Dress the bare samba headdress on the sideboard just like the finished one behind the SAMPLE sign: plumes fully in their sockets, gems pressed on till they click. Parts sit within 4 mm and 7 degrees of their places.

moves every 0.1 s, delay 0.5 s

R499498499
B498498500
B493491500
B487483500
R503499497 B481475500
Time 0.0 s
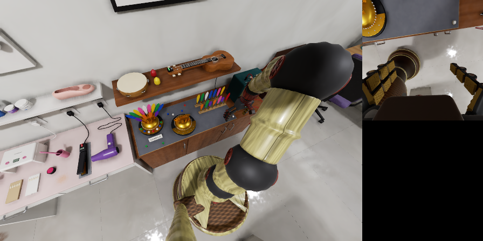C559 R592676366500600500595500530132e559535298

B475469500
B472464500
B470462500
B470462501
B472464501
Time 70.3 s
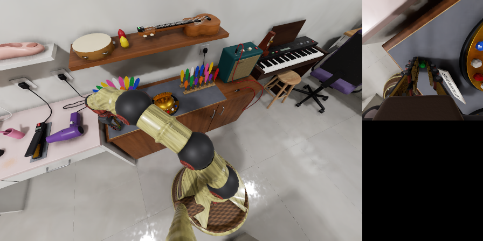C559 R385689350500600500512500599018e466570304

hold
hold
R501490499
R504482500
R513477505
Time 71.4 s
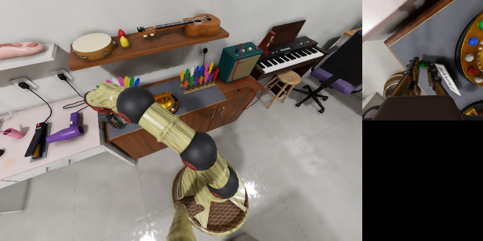C559 R388683352500600501512499599017e468567304

R552489522500497499500
R552490522500497499500
R551490522500497499500
R551491522500497499500
R552491522500498499500
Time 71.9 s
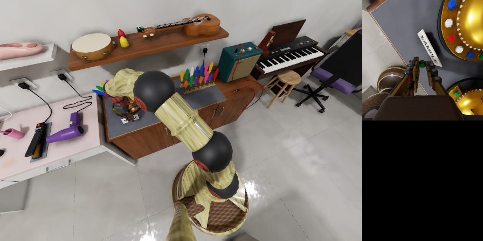C559 R413676363499600500507500600017e483555306

R553492522501498499500
R552492522501497499500
R552493522500497499500
R551494524500497499500
R551498526500497499500
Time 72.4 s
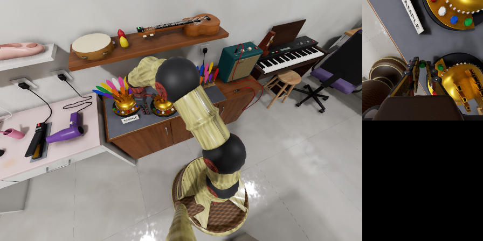C559 R440672375499600500502500600017e498548308

R549501528500497499500
R545506532501498499500
R540511534501498499500
R531517530501498499500
R522521523501498500500
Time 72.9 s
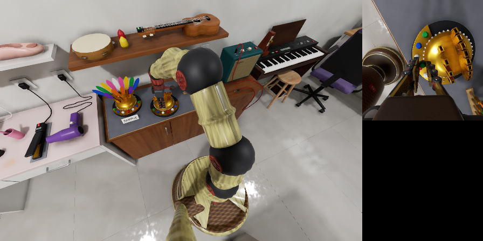C559 R469669389500600500496500600017e513544312

R512520513
R505516504
R501508500
hold
hold
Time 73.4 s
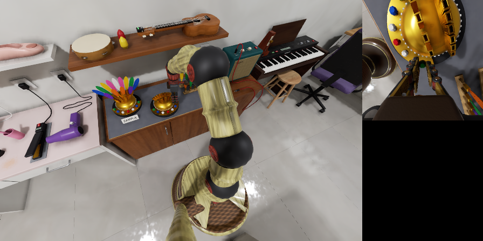C559 R487676404500600499492501600017e518549321

hold
hold
R500500500
R500502501
R500503501
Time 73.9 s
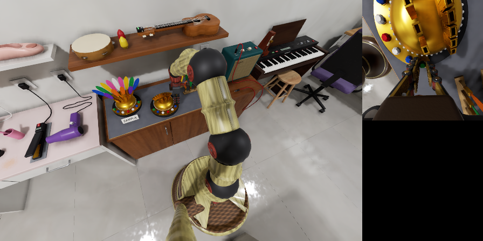C559 R489682406500600500492500600017e518552325

R501503500
R501503499
R501504499
R501505499
R501508499
R501510499
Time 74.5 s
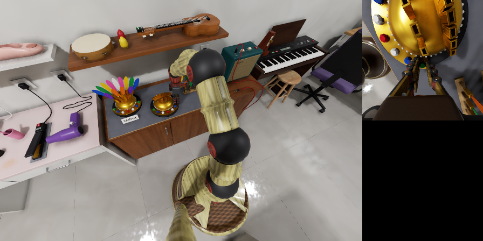C559 R489683407500600500492500600017e518553326

R501511499
R501513499
R501515499
R501499500
hold
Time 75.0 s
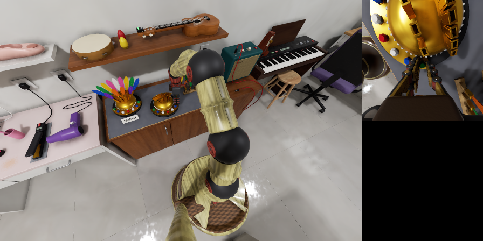C559 R488684408500600501492499600017e517554327

hold
hold
hold
hold
R501498499
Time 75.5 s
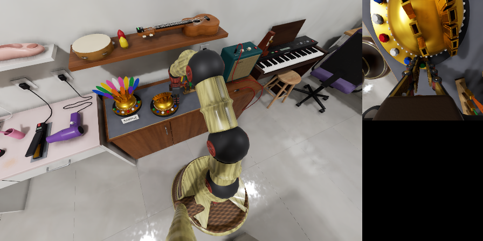C559 R489684407500600499492501600017e517554327

hold
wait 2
R501498499500500500510
R501498499500500500507
R501499499
hold
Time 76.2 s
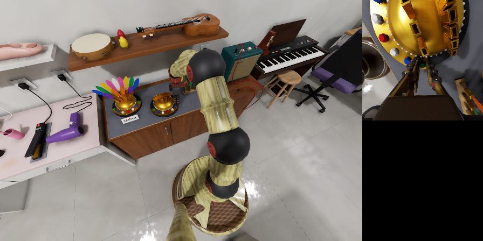C559 R489684407500600500492500600017e518554326

hold
hold
hold
hold
R500491499
R501483500500500500509
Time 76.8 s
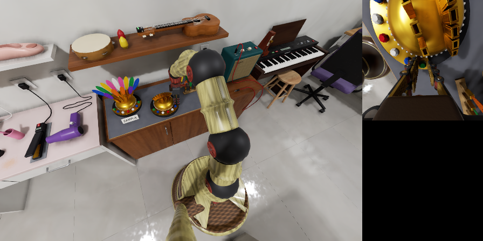C559 R489684407500600500492500600025e518554326

R504475504501499500500
R509470509503498501500
R516465517505497503500
R523464524507496504500
R527465530509495504500
R528467532510495503500
R528467532511495503500
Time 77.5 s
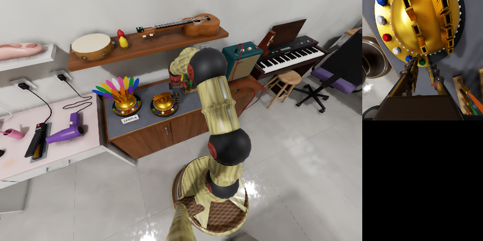C559 R489678407500600501491499600024e519551324

R528467531511495503500
R529467531511495503500
R529468532511495503500
R530471534512495502500
R530476537512495502500
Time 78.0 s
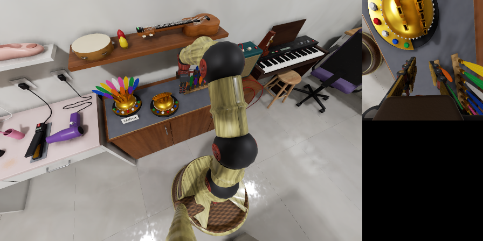C559 R500661421493599514484485598033e527545320

R530483539513495502500
R530490541513495502500
R528498542513495502500
R525505542513496502500
R517513535511497501500
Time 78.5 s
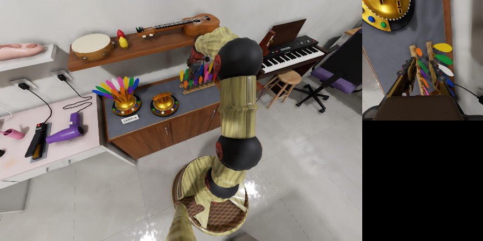C559 R516643441485593534475463590033e537543319

R509516527507498500500
R500516518504499500500
R496514512
R494513508
R495510506
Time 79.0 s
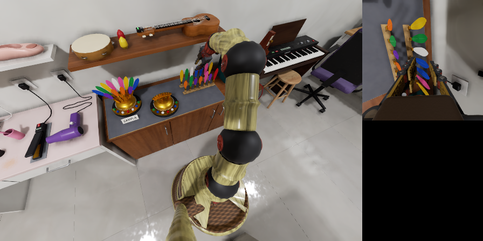C559 R530641461478584550470445578033e543549327

R497505503
hold
R499498498
hold
hold
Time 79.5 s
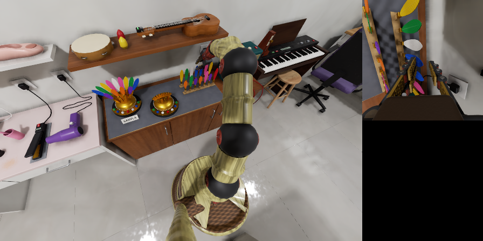C559 R531650472476580555468440574033e544558336

hold
hold
R498498499
hold
hold
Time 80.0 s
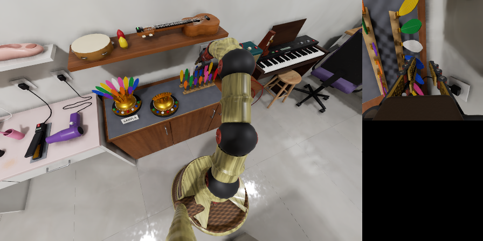C559 R530651473477580555469440574033e544559336

hold
R501497497
R501496496501500500466
hold
hold
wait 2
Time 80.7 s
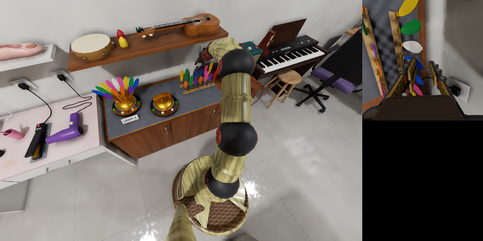C559 R530651473477580555469440574033e543559336

hold
hold
hold
hold
hold
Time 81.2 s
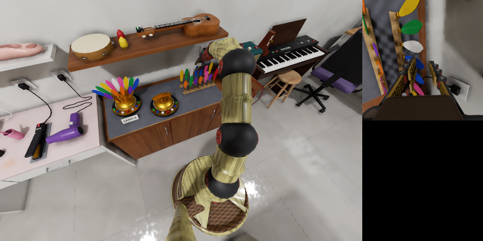C559 R530651472476580556469439573031e544558335

hold
hold
R499491500
R499483500
R498476500
